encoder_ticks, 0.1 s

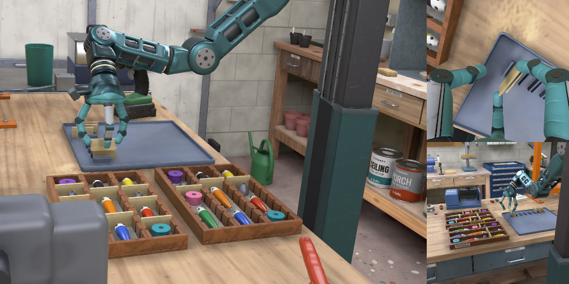R joints -11 40 64 47 -100 99, 558 191 68, -2 11 -99, 21 -97 -11, 56, tips 0 -28 150, 35 20 152, -35 20 152. Torso joints 770. Base. Camera 538 1486 490, -18 -94 -30, -98 16 8
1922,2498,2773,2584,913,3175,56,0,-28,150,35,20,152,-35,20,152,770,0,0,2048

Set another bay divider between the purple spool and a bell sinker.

1897,2472,2858,2588,890,3237,41,0,-28,149,20,12,148,-20,12,147,770,0,0,2048
